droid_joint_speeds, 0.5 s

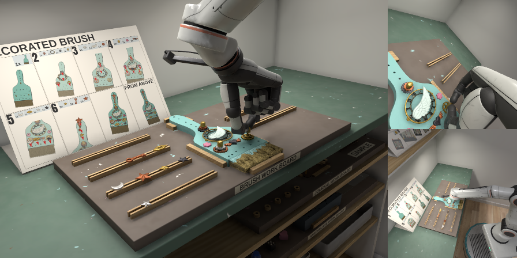R joints 32 12 110 -66 68 74, 429 -395 858, -13 -2 -99, -18 -98 4, 0, tips 24 53 155, 26 80 157, 9 64 89, -15 61 79, -31 59 72. Torso joints 369. Base. Camera 183 320 1205, 44 -80 -41, -89 -46 -4

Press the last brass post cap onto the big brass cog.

[0.00, 0.02, 0.00, 0.00, -0.02, 0.02, 1.00, 0.000, 0.000, 0.000, 0.000, 0.000, 0.000, 0.000, 0.000, 0.000, 0.000, 0.000, 0.000, 0.000, 0.000, 0.000, 0.000, 0.000, 0.000, 0.000]
